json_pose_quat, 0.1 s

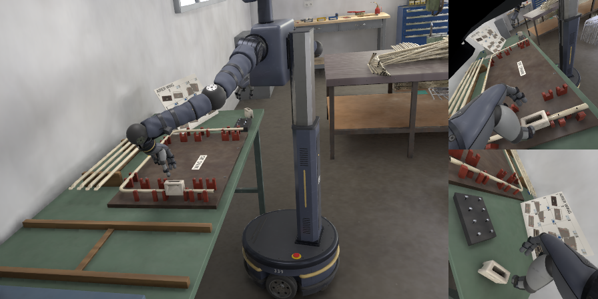R 323 -384 932, 19 -18 -97, 77 63 3, 50, tips 15 14 125, 23 79 125, 6 80 125, -10 40 66, -22 39 59. L 280 652 945, -24 -5 -97, -27 96 1, 50, tips 15 -14 125, 24 -79 126, 7 -79 126, -10 -39 64, -21 -39 58. Base. Camera -475 1844 1562, 37 -85 -37, -93 -36 -11
{"right": {"position": [0.323, -0.384, 0.932], "rotation": [0.125, 0.425, 0.895, -0.042], "gripper": 0.050, "thumb": [0.015, 0.014, 0.125], "index": [0.023, 0.079, 0.125], "middle": [0.006, 0.080, 0.125], "ring": [-0.010, 0.040, 0.066], "little": [-0.022, 0.039, 0.059]}, "left": {"position": [0.280, 0.652, 0.945], "rotation": [0.124, 0.136, -0.983, 0.010], "gripper": 0.050, "thumb": [0.015, -0.014, 0.125], "index": [0.024, -0.079, 0.126], "middle": [0.007, -0.079, 0.126], "ring": [-0.010, -0.039, 0.064], "little": [-0.021, -0.039, 0.058]}, "base": [0.000, 0.000, 0.000]}

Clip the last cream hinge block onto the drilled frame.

{"right": {"position": [0.314, -0.394, 0.897], "rotation": [0.121, 0.408, 0.903, -0.054], "thumb": [0.015, 0.015, 0.125], "middle": [0.006, 0.079, 0.125], "ring": [-0.010, 0.041, 0.065], "little": [-0.021, 0.039, 0.059]}, "left": {"position": [0.279, 0.652, 0.945], "index": [0.024, -0.080, 0.126], "middle": [0.007, -0.080, 0.125], "ring": [-0.010, -0.039, 0.065]}}
